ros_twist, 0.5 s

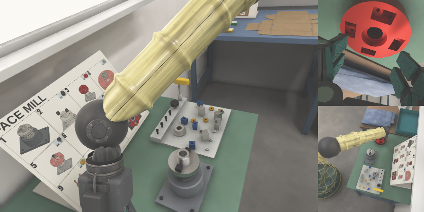R 840 341 101, -4 49 -87, -100 -10 0, 80. Base. Camera 658 434 522, 30 -73 -61, -95 -28 -14

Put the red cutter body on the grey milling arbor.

twist: {linear: {x: -0.005, y: 0.036, z: -0.057}, angular: {x: 0.00, y: 0.00, z: 0.00}}
gripper: {position: 0.080}
cmd_vel: {linear: {x: 0.000, y: 0.000}, angular: {z: 0.000}}
